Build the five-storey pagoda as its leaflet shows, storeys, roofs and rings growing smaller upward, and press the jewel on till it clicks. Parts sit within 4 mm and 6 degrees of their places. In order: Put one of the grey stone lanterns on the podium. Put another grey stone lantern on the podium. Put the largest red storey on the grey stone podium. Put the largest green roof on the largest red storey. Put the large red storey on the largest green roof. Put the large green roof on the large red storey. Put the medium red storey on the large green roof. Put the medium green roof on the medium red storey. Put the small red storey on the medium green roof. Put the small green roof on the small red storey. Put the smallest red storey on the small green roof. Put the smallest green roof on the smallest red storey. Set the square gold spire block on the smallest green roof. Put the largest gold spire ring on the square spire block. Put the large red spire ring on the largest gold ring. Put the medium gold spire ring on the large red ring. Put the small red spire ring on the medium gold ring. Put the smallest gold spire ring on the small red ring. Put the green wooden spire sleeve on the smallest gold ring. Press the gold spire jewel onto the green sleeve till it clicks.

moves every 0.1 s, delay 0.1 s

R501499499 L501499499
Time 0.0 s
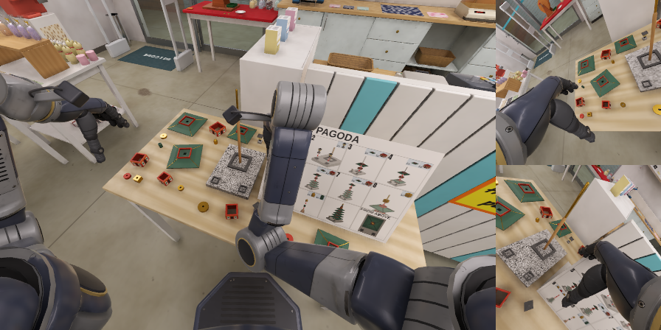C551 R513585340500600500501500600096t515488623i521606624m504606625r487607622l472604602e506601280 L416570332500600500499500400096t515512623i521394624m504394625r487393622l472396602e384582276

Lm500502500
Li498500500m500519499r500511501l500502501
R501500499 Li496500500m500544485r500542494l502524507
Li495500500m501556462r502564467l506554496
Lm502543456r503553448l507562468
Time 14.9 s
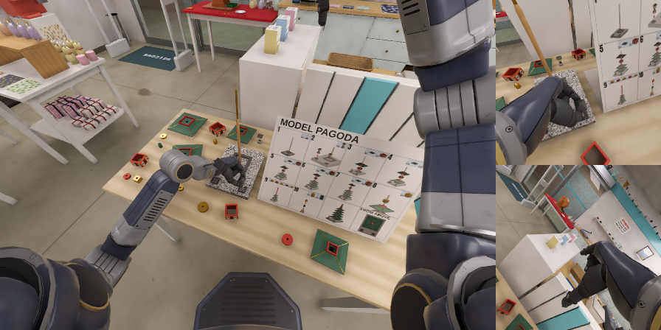C551 R534514382515590542490459591072t515488623i516605624m506544575r490540566l478539560e578535313 L492624337547586483466500406004t516467624i517441626m506455562r490457556l478459551e412616268

hold
L501501499500498500500
L501502498501497499500
L500502498501498499500
L500501498501498500500
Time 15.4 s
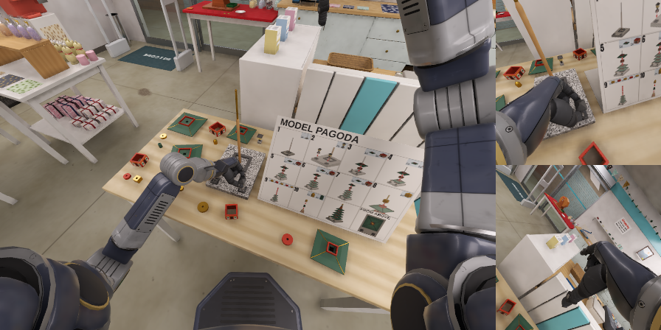C551 R534514382515590542490459591072t515488623i516605624m506544575r490540566l478539560e578535313 L492625337548586485469501405004t516467624i517441626m506455562r490457556l478459551e414617266

L500501499501497500500
L500501499
L500502498501498500500t503485495i501515494
L500503498
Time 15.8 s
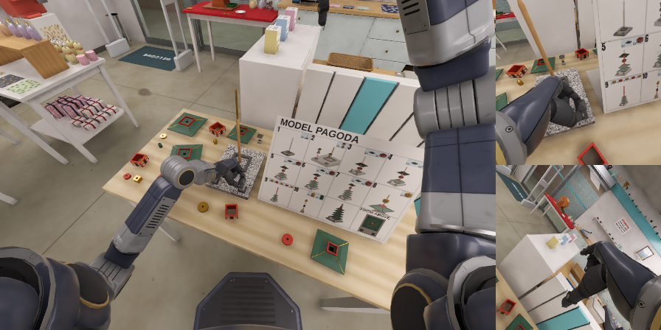C551 R534514382515590542490459591072t515488623i516605624m506544575r490540566l478539560e578535313 L492626337549586488472502404004t516467624i517441626m506455562r490457556l478459551e415619264

L500504499
L500506499
L500506499
L500504499
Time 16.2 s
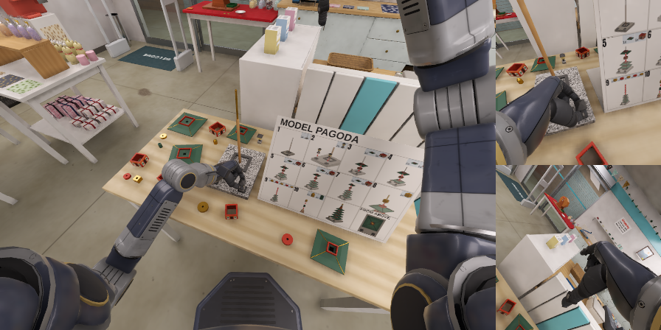C551 R534514382515590542490459591072t515488623i516605624m506544575r490540566l478539560e578535313 L493628337549586488473503404003t517466624i516441626m506455562r490457556l478459551e416620262

L499504499500500500500
hold
hold
L500498499
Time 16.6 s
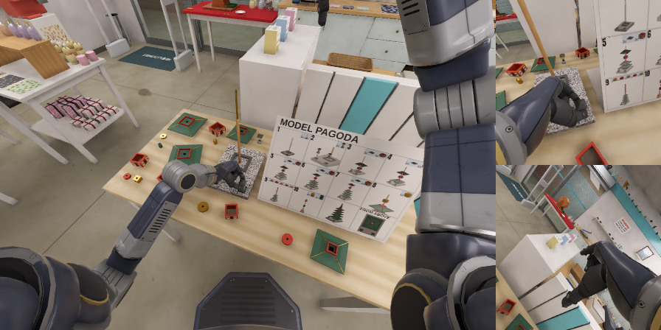C551 R534514382515590542490459591072t515488623i516605624m506544575r490540566l478539560e578535313 L492628337550586489473503404003t517466624i516441626m506455562r490457556l478459551e416620261

L500493499t500486496
L500491499
L500492499
L500495499
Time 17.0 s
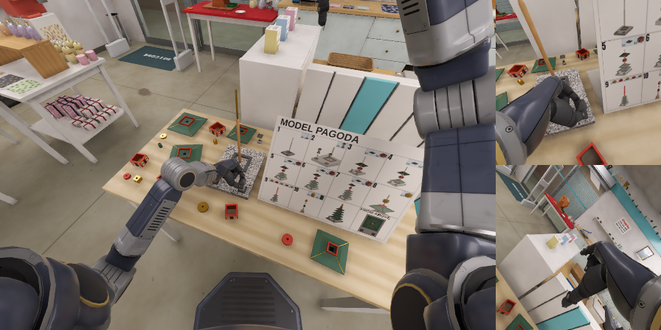C551 R534514382515590542490459591072t515488623i516605624m506544575r490540566l478539560e578535313 L493625337549586488473503404004t517467624i516441626m506455562r490457556l478459551e416619264

hold
hold
hold
L500501499500501500500
L500502499500502499500
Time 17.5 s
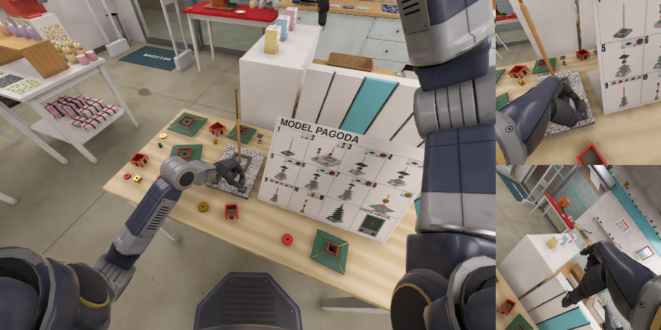C551 R534514382515590542490459591072t515488623i516605624m506544575r490540566l478539560e578535313 L493625337549586488472503404004t517467624i516441626m506455562r490457556l478459551e415619264

L499501499501502499500
L499501499501502499500
L500501499501502499500
L500501499501503499500
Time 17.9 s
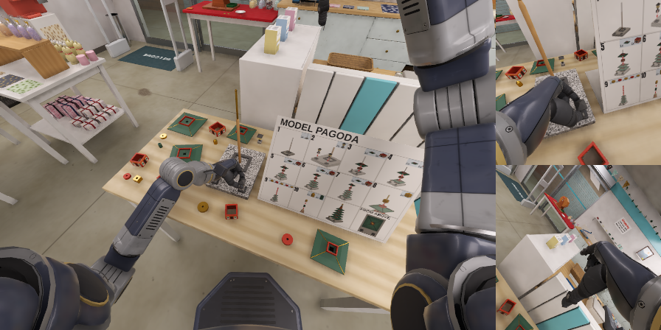C551 R534514382515590542490459591072t515488623i516605624m506544575r490540566l478539560e578535313 L492626337550586487469504405004t517467624i516441626m506455562r490457556l478459551e415619263

hold
L499500500500502500500
L500501500500503499500
L500502499501503499500t500486495
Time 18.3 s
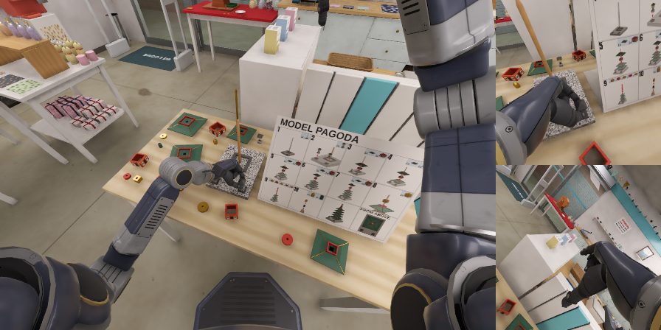C551 R534514382515590542490459591072t515488623i516605624m506544575r490540566l478539560e578535313 L492626337550585486466504406004t517467624i516441626m506455562r490457556l478459551e415619263

L500503499
L500504499
L500505499
L500505499
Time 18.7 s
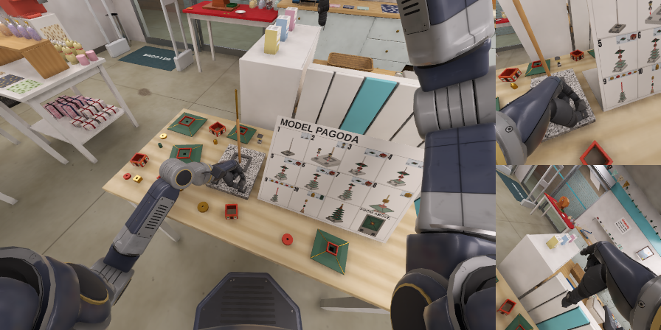C551 R534514382515590542490459591072t515488623i516605624m506544575r490540566l478539560e578535313 L492628337551585486464505407004t516467624i516441626m506455562r490457556l478459551e415619261

L500503499e497499501
Le496498502
hold
hold
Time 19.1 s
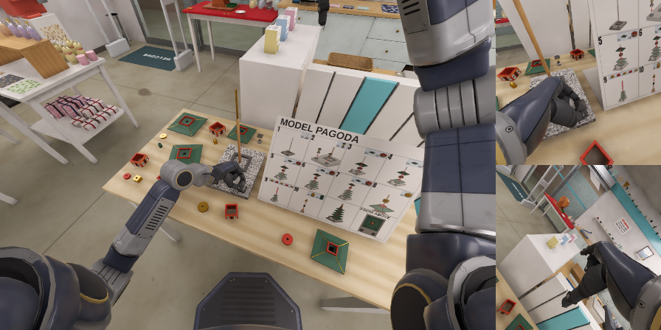C551 R534514382515590542490459591072t515488623i516605624m506544575r490540566l478539560e578535313 L492629337551585486464506407004t516466624i516441626m506455562r490457556l478459551e415619261

hold
hold
L500500499500501500500t500493498i502508497
Lt500501500i500501500
Lt500502500i500498500
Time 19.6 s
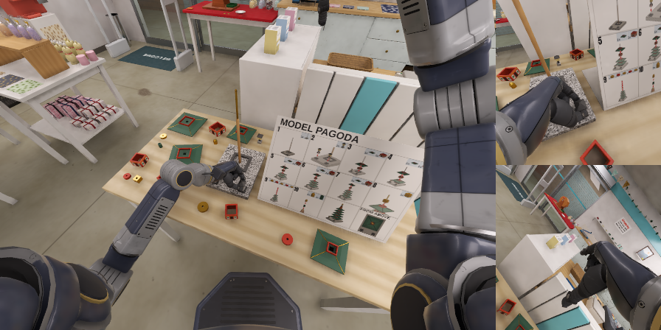C551 R534514382515590542490459591072t515488623i516605624m506544575r490540566l478539560e578535313 L492629337550585485463505407005t516467624i516440626m506455562r490457556l478459551e414619262

L500500499t500503500i499497500
Lt500503500i499496500
Lt499507500i499492500m500500502r500501502l500501501
Lt500515500i500485500m500503504r501504504l501502505
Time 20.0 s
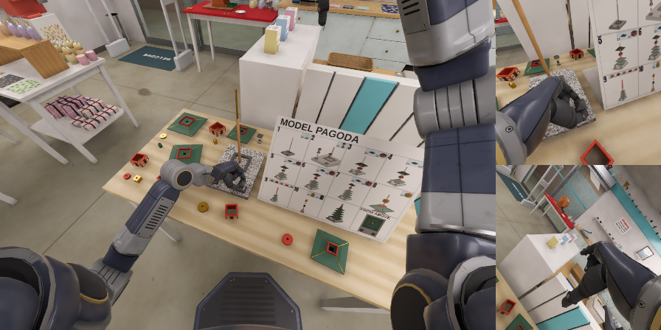C551 R534514382515590542490459591072t515488623i516605624m506544575r490540566l478539560e578535313 L492629337550585485463505407011t516471624i515435626m506455563r490457556l478459551e414619262

Lt499516500i500483500m500500506r500501505l501501504
Lm500502508r500501503l501502504
Lm500500506r500499505l500501504
Lm500500505l500501504
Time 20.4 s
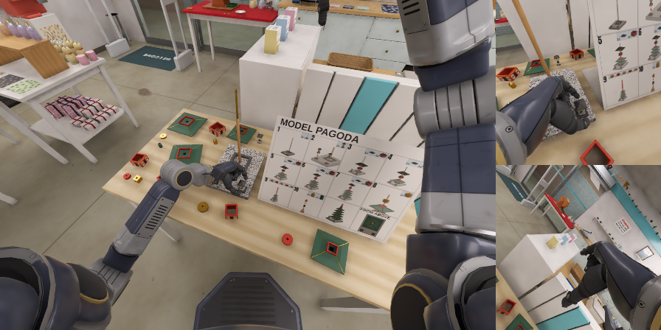C551 R534514382515590542490459591072t515488623i516605624m506544575r490540566l478539560e578535313 L492629337550585485463505407033t515486624i515419626m506457571r490459561l478461556e414619262

Lt500501500m500499503l500499503
Lr500500502l501500502
hold
L498496500r500501501
L494489501r500501501
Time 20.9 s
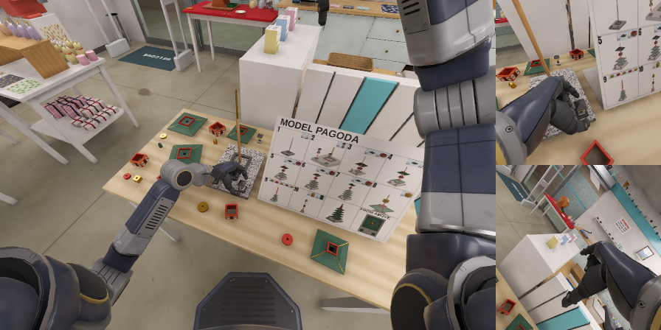C551 R534514382515590542490459591072t515488623i516605624m506544575r490540566l478539560e578535313 L492629337551585485463505407035t515488624i515419626m506456574r490459565l479461560e414619262

L490479502
L488468503
L488458503
L489451503
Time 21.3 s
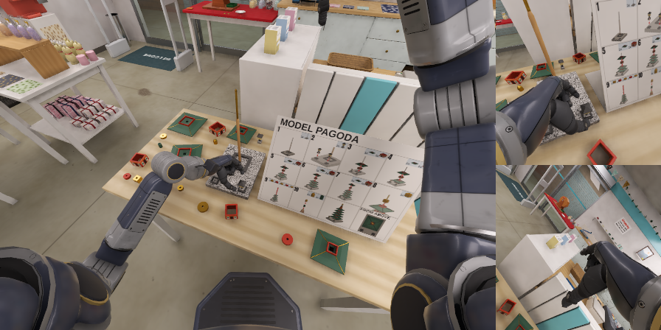C551 R534514382515590542490459591072t515488623i516605624m506544575r490540566l478539560e578535313 L488618338550585485463506407035t515488624i515419626m506456574r490460566l479461560e409613269

L492446503e481471535
L494445504e482466536
L497446505e487464536
L499446507e492462537
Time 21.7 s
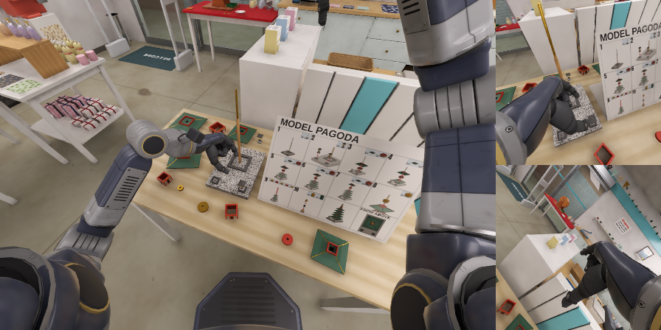C551 R534514382515590542490459591072t515488623i516605624m506544575r490540566l478539560e579535313 L485597340550585485463506407035t515488624i515419626m506456574r490460566l479461560e403603280

L503447510e497460537
L507448513499500500500e502457536
L511450517
L517453521
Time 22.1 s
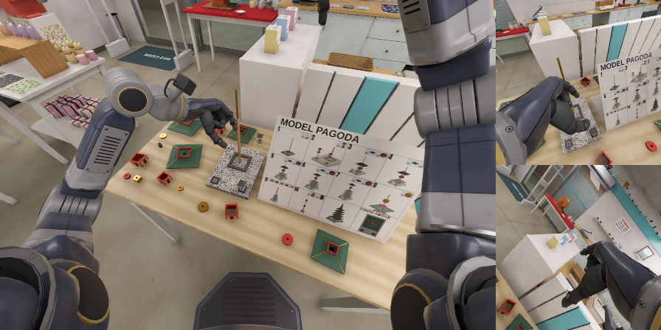C551 R534514382515590542490459591072t515488623i516605624m506544575r490540566l478539560e579534313 L486571345550585485463505407035t515488624i515419626m506456574r490460566l479461560e402580300

L522459526500499501500
L526466531
L528478536
L529494540500500500500e530481518
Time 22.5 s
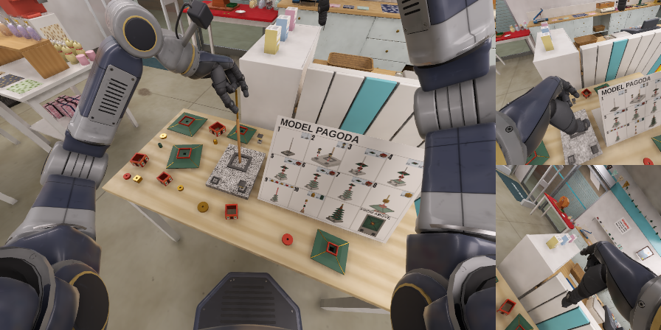C551 R534514382515590542490459591072t515488623i516605624m506544575r490540566l478539560e578534313 L496555358549586484464504407035t515488624i515419626m506456574r490460566l479461560e414564313

L526511540e527491513
L520526538500499501500
L514538534
L510545530500499501500
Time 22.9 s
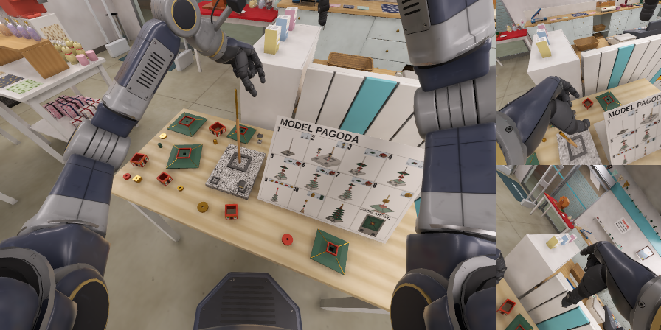C551 R534514382515590542490459591072t515488623i516605624m506544575r490540566l478539560e578534313 L507560375548586483464502407035t515488624i515419626m506456574r490460566l479461560e424564317

L507549527
L504551525e511519499
L503552523500499501500e510518497
L502552521e513517498
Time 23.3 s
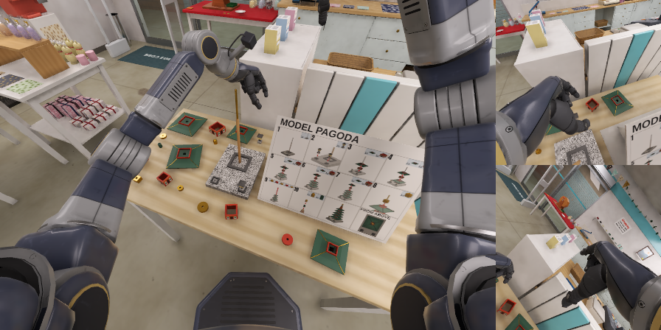C551 R534514382515590542490459591072t515488623i516605624m506544575r490540566l478539560e578534313 L510578386548586482464501407035t515488624i515419626m506456574r490460566l479461560e429569317

L501553520e515517498
L500553519e516515498
L500550517500499501500
L499545514
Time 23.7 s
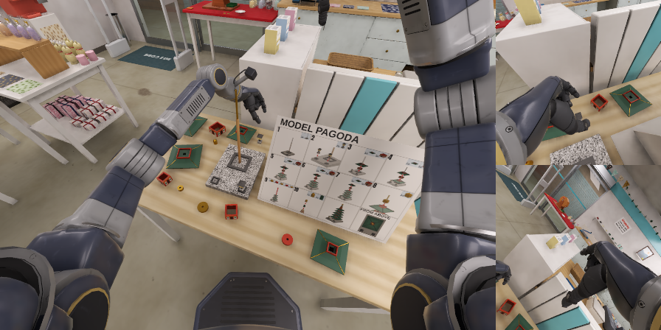C551 R534514382515590542490459591072t515488623i516605624m506544575r490540566l478539560e578535313 L511604397547586482464500407035t515488624i515419626m506456574r490460566l479461560e437577316

L499538510
L499530507
L500522504
L500513501
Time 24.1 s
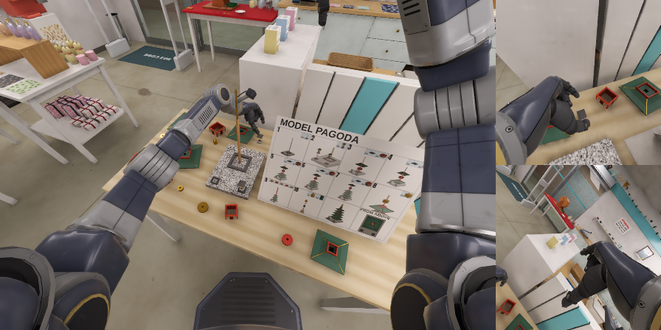C551 R534514382515590542490459591072t515488623i516605624m506544575r490540566l478539560e578535313 L510619402547587482465500406035t515488624i515419626m506456574r490460566l479461560e443580316

L500507499
hold
hold
hold
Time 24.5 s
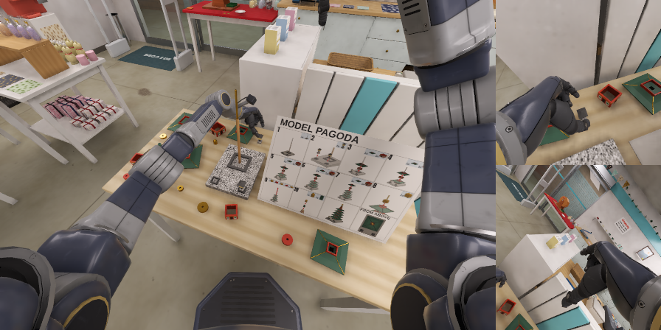C551 R534514382515590542490459591072t515488623i516605624m506544575r490540566l478539560e578535313 L511622402547587482465500406035t515488624i515419626m506456574r490460566l479461560e444580316

hold
hold
L499499498
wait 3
L500505498t500495500i500505500
L500511498
L501516498t500495500
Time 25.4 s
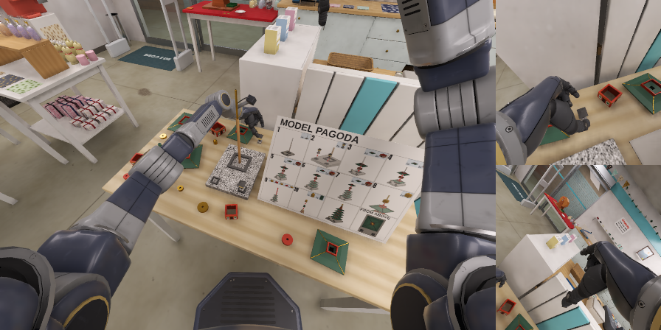C551 R534514382515590542490459591072t515488623i516605624m506544575r490540566l478539560e578535313 L511624402547587482465500406032t515486624i515421626m506456574r490460566l479461560e444581315

L501518499t501500500
L500516498t500496500i500506499m500500499r500500499l500499499
L499511498t500498500i500502500m500500501r499500500l500499500
L499507498t500496499i501506499m499500500
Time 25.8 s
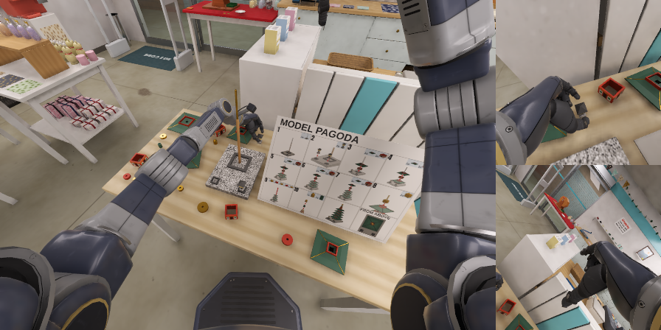C551 R534514382515590542490459591072t515488623i516605624m506544575r490540566l478539560e578535313 L511632402547587482465500406026t515482624i515426625m506456574r490460565l479461559e447583315

L499505498t500499500i500499500m500500501r500500501
hold
hold
Lt500501500
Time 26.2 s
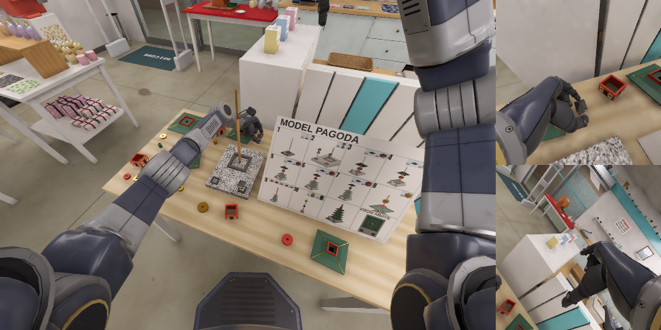C551 R534514382515590542490459591072t515488623i516605624m506544575r490540566l478539560e578535313 L511634402547587482465500406024t515480624i515426625m506456574r490460566l479460560e448583315

hold
Lt500496500i500504500
hold
L500499498i500504500
Lt500496500i500504500
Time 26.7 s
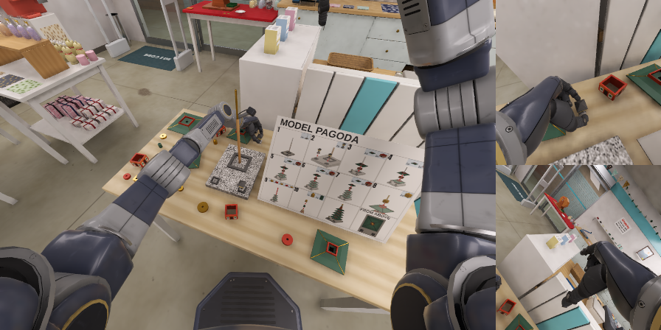C551 R534514382515590542490459591072t515488623i516605624m506544575r490540566l478539560e578535313 L511634402547587482465500406019t515477624i515429625m506456574r490460566l479460560e448583315

Lt500496500i500504500
Li500505500
Lt500496500i500505500
Lt500496500i500505500
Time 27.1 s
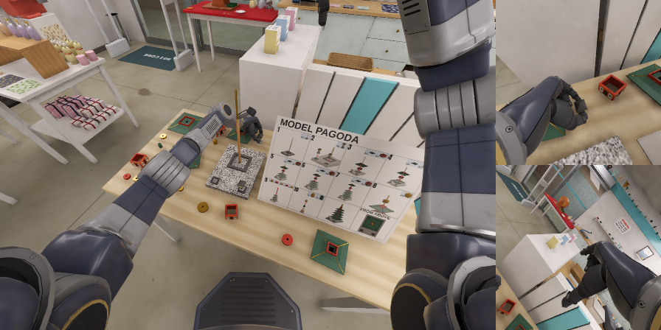C551 R534514382515590542490459591072t515488623i516605624m506544575r490540566l478539560e578535313 L511634402547587482465500406013t516473624i515434625m506456574r490460566l479460560e448583315

Li500505500
Lt499496500i500505500
Lt499496500i500505500
Li501505500
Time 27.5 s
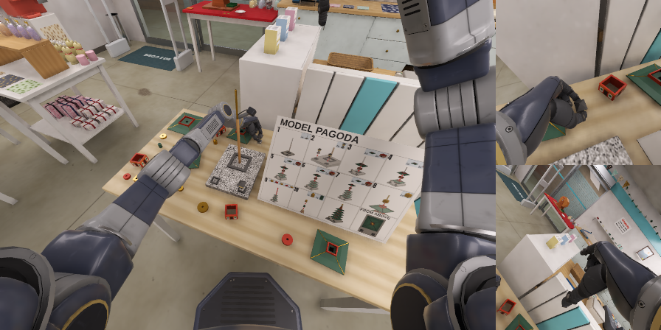C551 R534514382515590542490459591072t515488623i516605624m506544575r490540566l478539560e578535313 L511634402547587482465500406006t515469624i515440626m506456574r490460566l479460560e448583315

L499498498t500499500i500502500
L499495498t501494498i501507498m500500499r500500499l500500499
L499491498t502488496i502511495m500500497r500500497l500500497
L497483498t502485495i503514494
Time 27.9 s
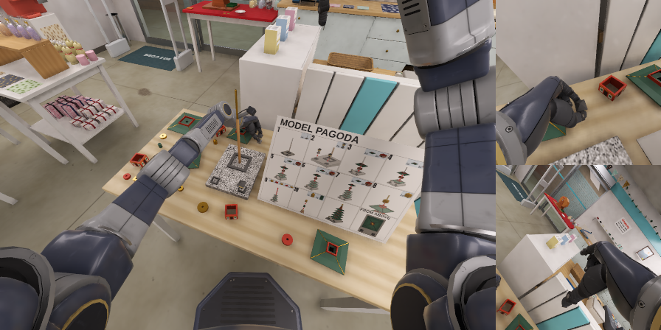C551 R534514382515590542490459591072t515488623i516605624m506544575r490540566l478539560e578535313 L511632402547587483465500406004t515468624i516441626m507456573r490460565l479460559e447583315

L492476498i502513495m500500497r500500497l501500497
L480477498t501486496i502514495m500500497r500500497l501499498e480496501
L468481496m500500497l501499498e472500498
L459483489m500500497r500500497l500500498e464507492
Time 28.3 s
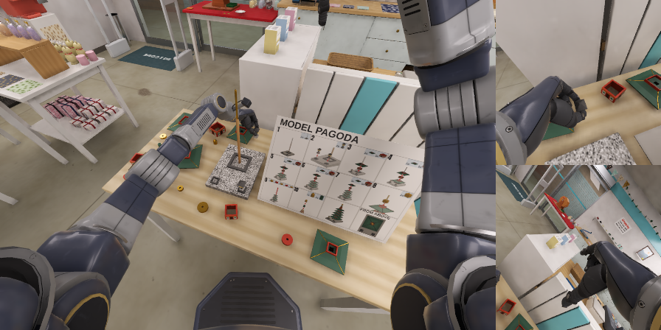C551 R534514382515590542490459591072t515488623i516605624m506544575r490540566l478539560e578535313 L502623402547587483465500406004t515467624i516441625m507456570r490460561l479460555e437582314

L455485482m500500497r500500497l500500498e460512486
L455487475e459515481
L457489470m500500497r500499497l500499498e461516477
L462492464e464518472
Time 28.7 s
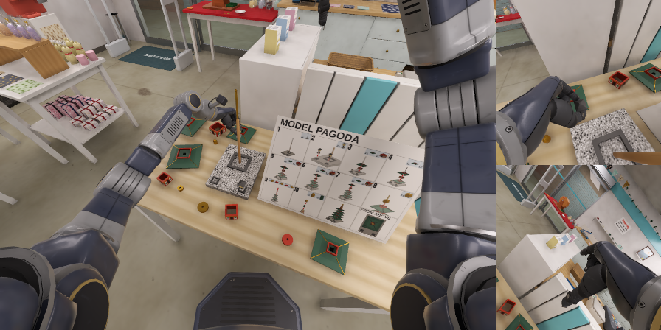C551 R535514382515590542490459591072t515488623i516605624m506544575r490540566l478539560e579534313 L483617392547587483466500406004t515467624i516441625m507456567r490460559l479460553e419589306

L467495459m500500497l500499498e469520468
L473499454e474522465
L479502451499500500500m500499498r499499499e480524462
L485504449e486525460
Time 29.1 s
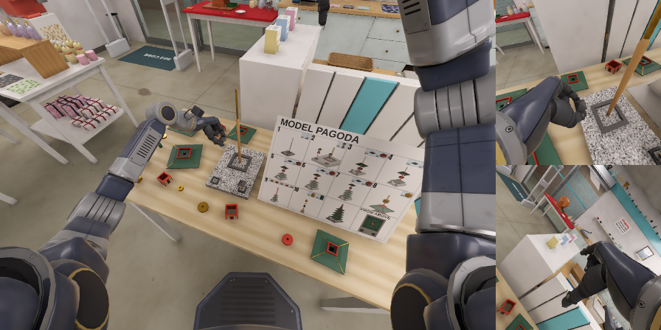C551 R534514382515590542490459591072t515488623i516605624m506544575r490540566l478539560e579534313 L471617373547587484466501406004t515467624i516441625m507456564r490459557l478459551e407599290

L489506449e491524460
L493508454r500498499e497522462
L495508460e501519466
L497508468499500500500e503515472
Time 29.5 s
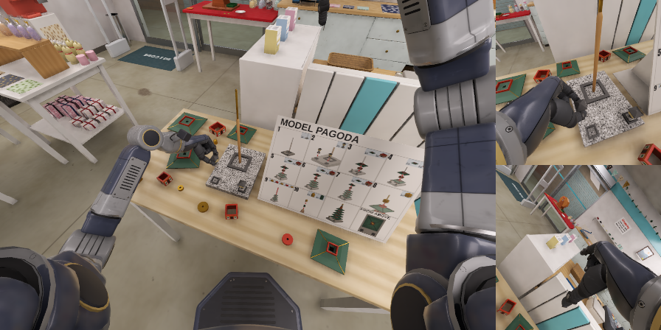C551 R534514382515590542490459591072t515488623i516605624m506544575r490540566l478539560e579535313 L467620353547587484466500406004t515467624i516441625m507455563r490457556l478458551e405610272

L498508475
L499508485
L500507493
hold
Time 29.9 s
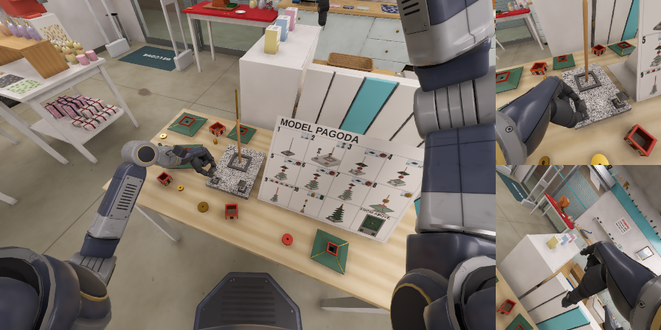C551 R534514382515590542490459591072t515488623i516605624m506544575r490540566l478539560e579535313 L466623346547587483467500406004t515467624i516441625m507455563r490457556l478458551e407614265

hold
hold
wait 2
L500500500
hold
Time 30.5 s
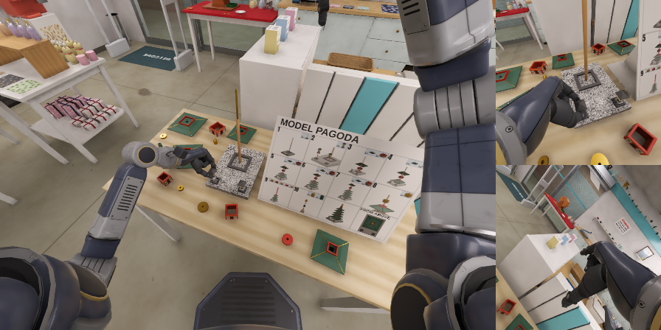C551 R534514382515590542490459591072t515488623i516605624m506544575r490540566l478539560e579535313 L466624346547587483466499406004t515467624i516441625m507455563r490457556l478458551e407614265

hold
hold
L501502499501499499500
L502505499501498499500
L502506499
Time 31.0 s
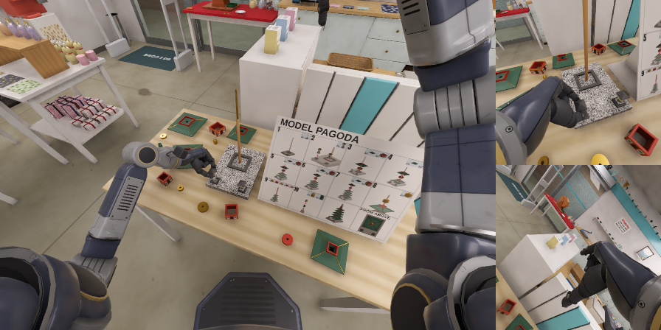C551 R534514382515590542490459591072t515488623i516605624m506544575r490540566l478539560e579535313 L467625346548586484467500405004t515467624i516441625m507455563r490457556l478458551e409615264

L501505499500499499500
L500506499
L500506499
L500506499
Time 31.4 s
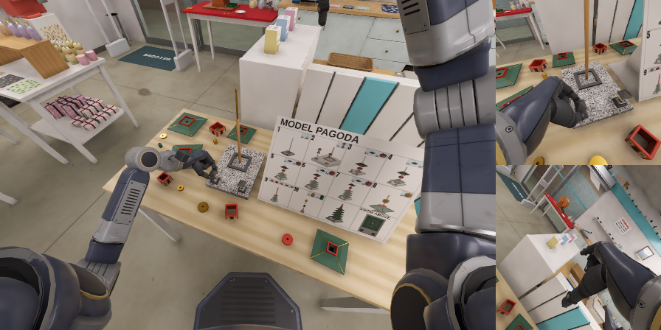C551 R534514382515590542490459591072t515488623i516605624m506544575r490540566l478539560e579535313 L467627346549586484469501405004t515467624i516441625m507455563r490457556l478458551e410616262

L500505499
hold
hold
Lt502489497i502510497
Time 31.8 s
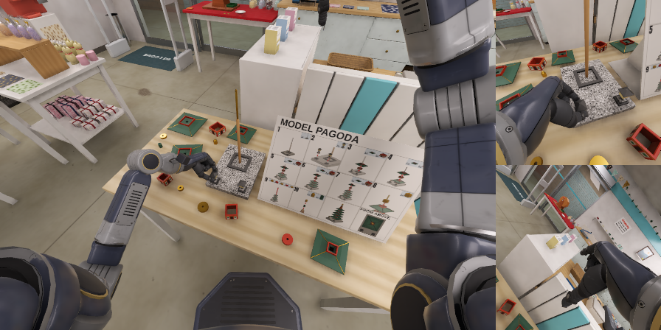C551 R534514382515590542490459591072t515488623i516605624m506544575r490540566l478539560e579535313 L467629346549586484469501405004t515467624i516441625m507455563r490457556l478458551e411617261

Lt501496499i501504499
Lt500501500i500499500
Lt499502500i499498500
Lt500503500i499497500
Lt500504500i500496500
Lt500512500i500487500m500502503r500502504l500501502
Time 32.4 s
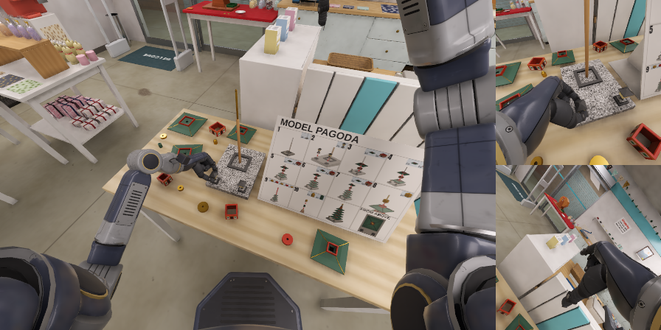C551 R534514382515590542490459591072t515488623i516605624m506544575r490540566l478539560e579535313 L467629346549586484469501405008t515470624i516439625m507455563r490457556l478458551e411617261

Lt500519500i500480500m500501504r500501503l500502505
Lt500525500i499474500m500501509r500502507l500501504
Lt500525500i500474500m500501507r500500504
Li500483500m499500506r500501503l501501503
